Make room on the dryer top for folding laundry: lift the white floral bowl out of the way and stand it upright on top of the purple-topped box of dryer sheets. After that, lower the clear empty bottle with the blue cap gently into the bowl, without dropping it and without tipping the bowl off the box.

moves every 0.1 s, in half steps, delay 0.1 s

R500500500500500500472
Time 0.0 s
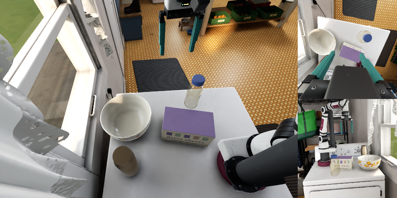C553 R518569344500600500599500513080

R495510497
R488526495501498502500
R477550492499496502500
R465572490499494504500
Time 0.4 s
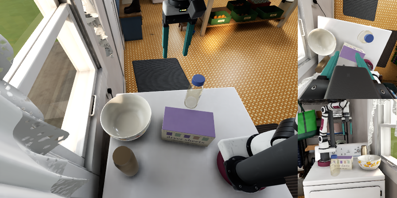C553 R515575344499600500599501514052

R458588486500492506500
R456596484498490509500
R456596484498490509500
R456598484498488509500
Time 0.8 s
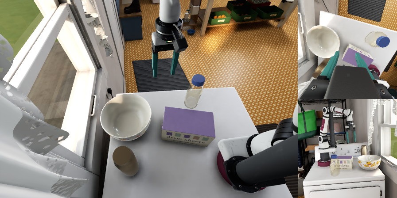C553 R507592341495600499598505520052

R456600486499488511500
R459600487499490511500
R463598488498492509500
R467596489498492507500
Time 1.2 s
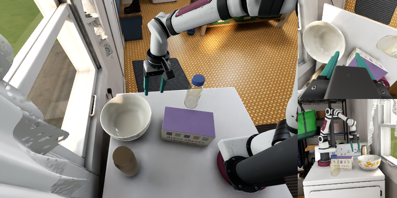C553 R497616338489599497595511528052

R477580492
R486556496
R493532498
R498512499
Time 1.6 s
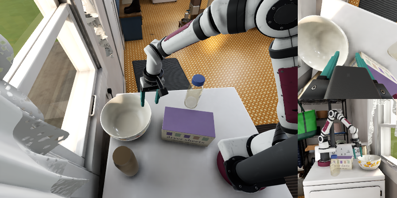C553 R494628336488599496595513530052

hold
R500500500
hold
R498508501
R496522499
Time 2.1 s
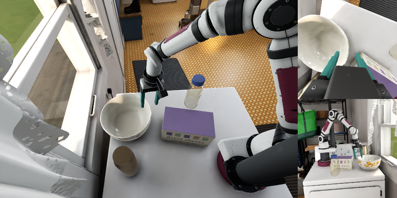C553 R494629336488599496595513530052

R493538498
R493552496
R493552498
R495540497
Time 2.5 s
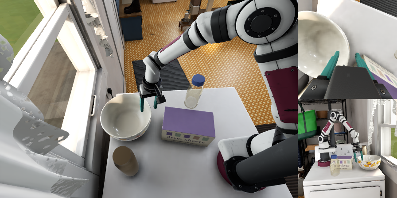C553 R492638336488599496595513530052

R498522499
R498508501
hold
R500500500
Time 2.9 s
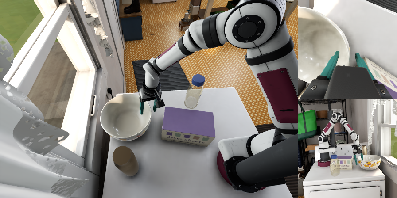C553 R492642336488599496595513530052

R500500500501500502460
R500500500501500502460
R500500500500500500460
R500500500500500500460
R500500500500500500465
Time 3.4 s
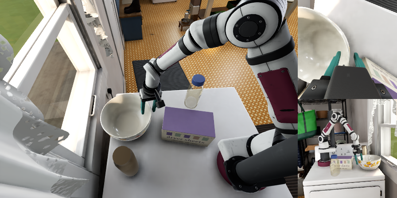C553 R492643336487599496594513530028

hold
hold
hold
hold
R500490500
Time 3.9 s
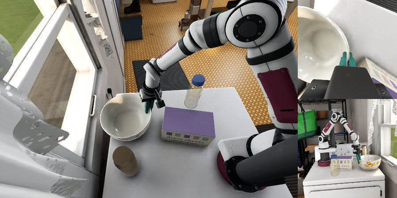C553 R492643336487599496594514530005

R500476500
R498454501
R496432501
R498412501
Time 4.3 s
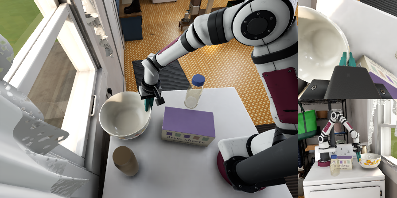C553 R492634336489599497595512530005

R498404501
R498406501
R498414501
R498428499
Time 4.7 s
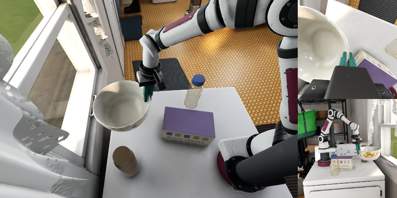C553 R492617336489599497595512530005

R496448499
R496470501
R498486501
hold
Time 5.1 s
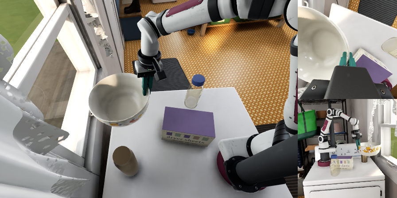C553 R492608336489599497595512530005

hold
R502496499
R516496499499496504500
R535496500499492502500
R559496501499486502500
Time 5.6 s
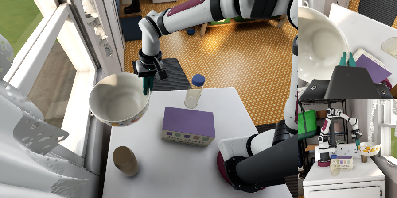C553 R494608336488599497594512532005

R579496499499482502500
R592498499499476502500
R592498499499474502500
R592498499498472501500
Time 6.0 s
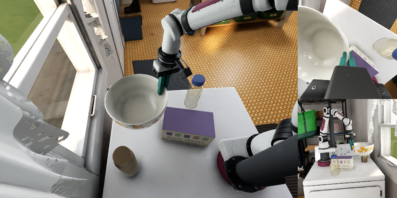C553 R512608336489599494587513547005

R589498498498472501500
R592498499498472501500
R596498498498474501500
R598502498498476501500
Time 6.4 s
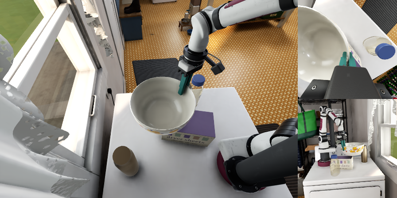C553 R531608336490599492575513565005

R594508499498480501500
R573518499498490501500
R550526499498498501500
R525524499
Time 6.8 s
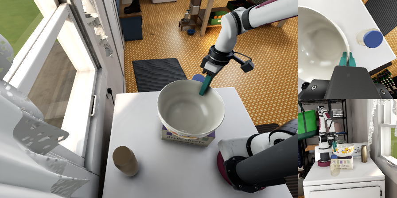C553 R547611336491599491567512573005

R508516498
R501508498
hold
hold
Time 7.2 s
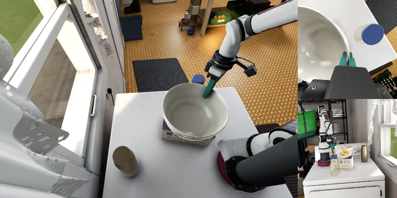C553 R551615335491599490567513573005

hold
R500502500500500500531
hold
hold
hold
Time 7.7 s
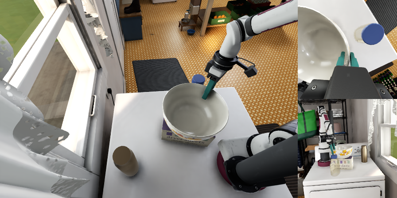C553 R551615335490599490567514573031

hold
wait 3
R501484502
R503464503
R504438505
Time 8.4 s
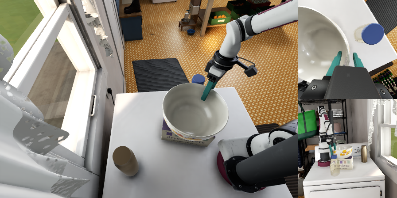C553 R551613336491599490567513573036

R504420507499498498540
R505420517501500498540
R502432529503500497540
R494458550505500494500
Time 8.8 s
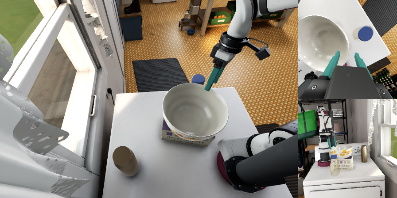C553 R552597338492599492567512573062

R489486566506500492500
R486516571508502491500
R487536569510502493500
R490556555509500495500
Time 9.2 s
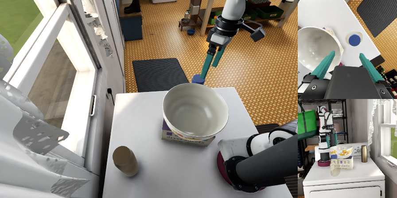C553 R550596352497600496568505573080

R493566538507500496500
R496558520
R498542507
R501524502
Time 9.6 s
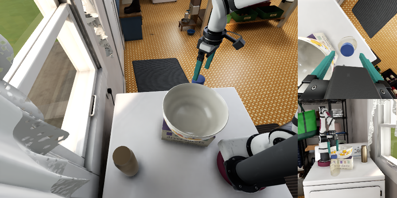C553 R548608359500600499568501573080

hold
hold
hold
R500518500
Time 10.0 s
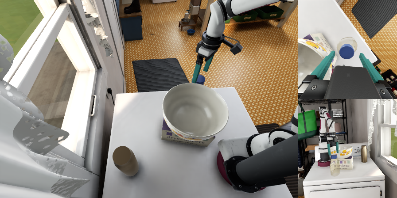C553 R548610359500600500568500573080

R499534498
R499540498
R499536498
R500522500
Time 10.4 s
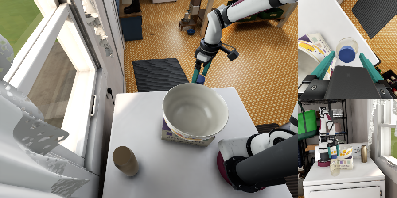C553 R548617358500600500568500573080

hold
hold
hold
R500500500502500499470
hold
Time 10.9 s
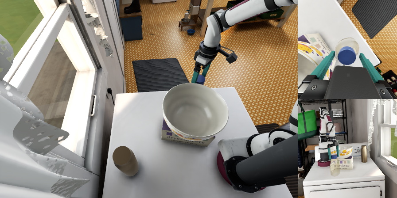C553 R548618358500600500568500573080

R500500500500500500500
hold
hold
R500500500500500500497
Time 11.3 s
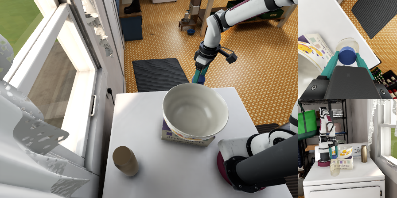C553 R548618358500600500568500573051

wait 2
R500492500
R500476500
R499454502
R497434505
R495420512
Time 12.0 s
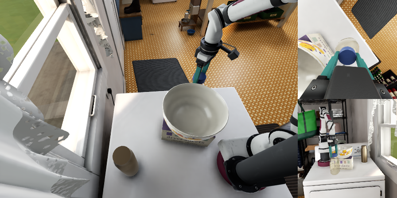C553 R548613359500600500568500573051

R492418515
R494430514
R495452512
R497472509
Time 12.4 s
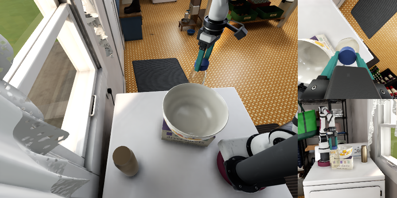C553 R547597361500600500568500573051

R497488505500502500500
hold
hold
R499484504
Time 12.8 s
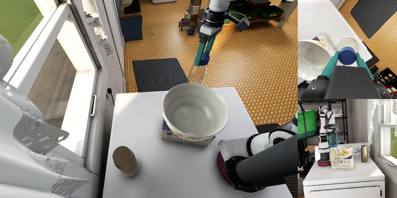C553 R547593362500600500569500573051

R496464507
R493440511
R489422512
R485410507
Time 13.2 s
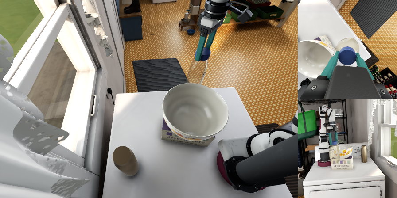C553 R546586364500600500569500573051

R482408495500502500500
R483420480
R483434463500502500500
R481454445
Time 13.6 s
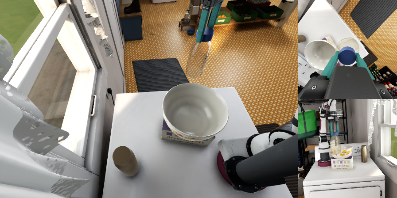C553 R542565362500600501570500572051

R483470430498502501500
R483486415
R482496405
R482502399498502501500
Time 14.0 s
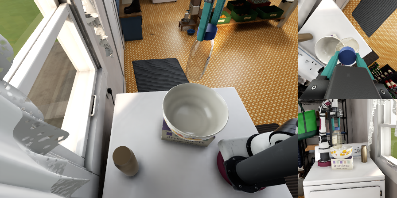C553 R538560346500600501570500571051

R483504396
R485504402
R485502410
R488502433498502501500
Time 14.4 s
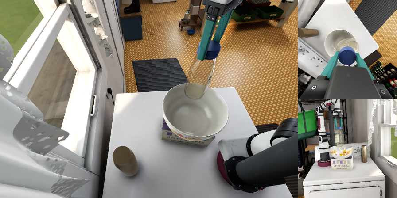C553 R535560325500600501571499570051

R492502454
R497502476
hold
hold
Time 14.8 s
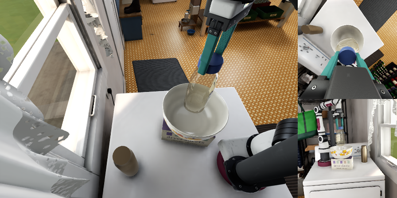C553 R533560317500600501572500570051

hold
R500518500
R501540502
R501562502
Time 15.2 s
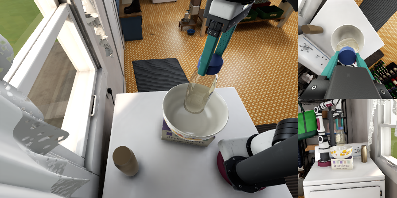C553 R533562317500600500572500570051

R502576501
R502584501
R501582502
R500566500
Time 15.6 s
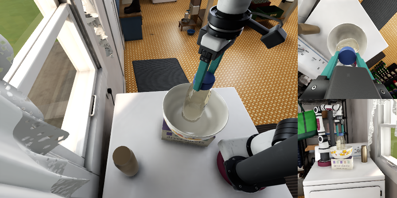C553 R534580317500600500572500570051

R502546499
R502530499
R500520500
R500510500
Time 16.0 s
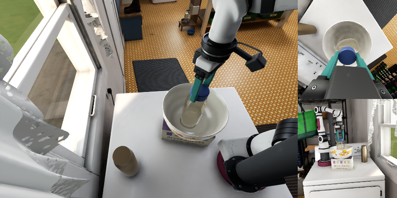C553 R534590317500600500572500570051

hold
R500502500
hold
R500502500500500500529
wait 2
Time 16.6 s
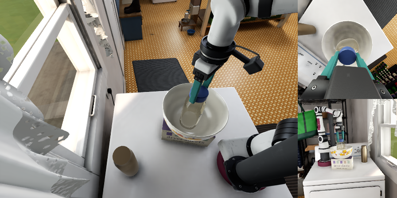C553 R534590317500600500572500570052

hold
hold
hold
R500498500
R500486500
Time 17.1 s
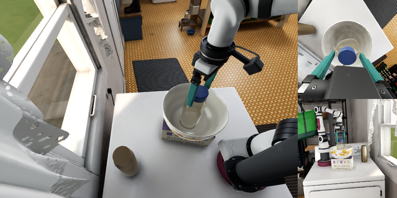C553 R534590317500600500572500570080

R500472500
R500454500
R500438500
R500432500
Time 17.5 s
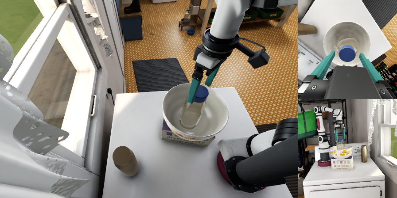C553 R534583317499600500572500570080

R500436500
R500450500
R500466500
R500484500
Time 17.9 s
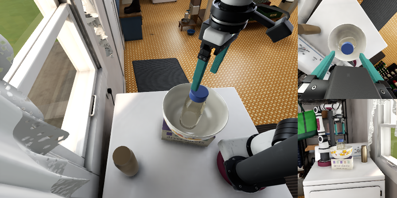C553 R534571317499600500572500570080

hold
R500500500
hold
hold
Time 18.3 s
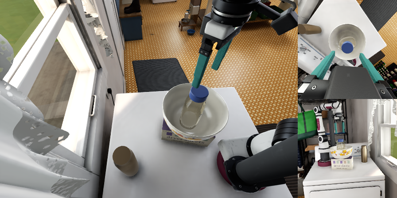C553 R534569317500600500572500570080

hold
hold
hold
hold
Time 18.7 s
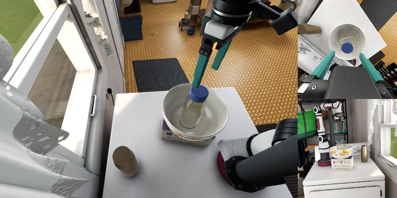C553 R534569317500600500572500570080

hold
hold
hold
hold
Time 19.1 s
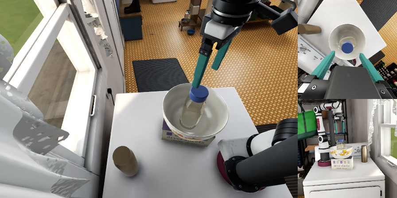C553 R534569317500600500572500570080

done
